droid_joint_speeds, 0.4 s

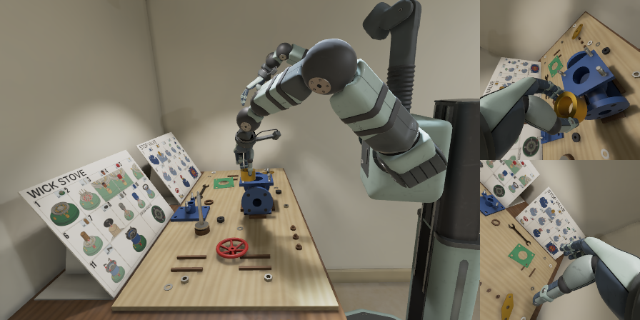R joints 153 23 38 55 65 -49 -68, 563 -284 401, 0 -1 -100, 97 22 -1, 81, tips 13 -10 103, 18 89 104, 3 90 105, -11 90 102. L joints 143 30 45 106 25 -25 -58, 498 80 185, -1 1 -100, -56 83 2, 43, tips 14 -12 105, 20 -68 105, 6 -67 105, -8 -36 47. Torso joints 673. Base. Camera 260 821 417, 32 -91 -24, -95 -32 -6

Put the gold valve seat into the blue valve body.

[0.00, 0.00, 0.00, 0.00, 0.00, 0.00, 0.00, 0.00, 0.000, 0.000, 0.000, 0.000, 0.000, 0.000, 0.000, 0.000, 0.000, 0.000, 0.000, 0.000, -0.15, -0.46, 0.32, -0.31, 0.03, -0.06, 0.22, 0.66, 0.000, 0.000, 0.000, 0.000, 0.000, 0.000, 0.000, 0.000, 0.000, 0.000, 0.000, 0.000, 0.000, 0.000, 0.000, 0.000]
